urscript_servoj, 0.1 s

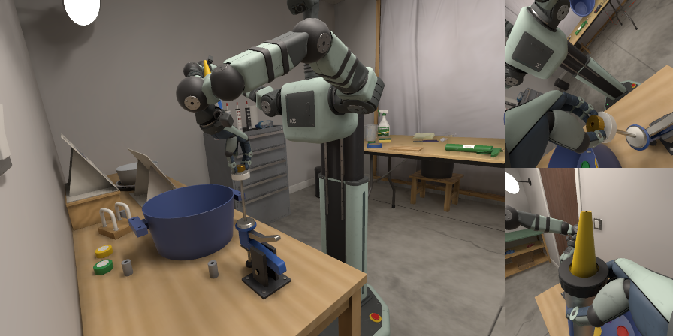R joints 165 62 34 114 17 -49 -13, 402 -152 482, -39 66 -64, 87 50 -1, 46, tips 13 9 104, 17 67 106, 3 68 105, -10 64 102. L joints 121 10 15 61 -34 -97 -124, 503 163 290, 0 -2 -100, 96 28 0, 19, tips 13 -23 104, 20 -55 105, 5 -54 105, -8 -36 47. Torso joints 761. Base. Camera 801 684 433, -53 -82 -24, -82 56 -10
servoj([2.8846, 1.0855, 0.5852, 1.9880, 0.2922, -0.8478, -0.2229]) # right
rq_move(109) # right
set_thumb([0.013, 0.009, 0.104]) # right
set_index([0.017, 0.067, 0.106]) # right
set_middle([0.003, 0.068, 0.105]) # right
set_ring([-0.010, 0.064, 0.102]) # right
servoj([2.1117, 0.1663, 0.2680, 1.0673, -0.5850, -1.7012, -2.1561]) # left
rq_move(194) # left
set_thumb([0.013, -0.023, 0.104]) # left
set_index([0.020, -0.055, 0.105]) # left
set_middle([0.005, -0.054, 0.105]) # left
set_ring([-0.008, -0.036, 0.047]) # left
set_torso([0.761])
set_base([0.000, 0.000, 0.0000])

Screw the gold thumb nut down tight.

servoj([2.8845, 1.0854, 0.5856, 1.9883, 0.2916, -0.8478, -0.2219]) # right
rq_move(156) # right
set_thumb([0.013, 0.032, 0.100]) # right
set_index([0.017, 0.056, 0.104]) # right
set_middle([0.004, 0.060, 0.104]) # right
set_ring([-0.011, 0.060, 0.101]) # right
servoj([2.0932, 0.0119, 0.1367, 0.9973, -0.7760, -1.8250, -2.4142]) # left
rq_move(239) # left
set_thumb([0.014, -0.042, 0.098]) # left
set_index([0.019, -0.046, 0.103]) # left
set_middle([0.004, -0.045, 0.102]) # left
set_base([0.000, 0.000, 0.0004])
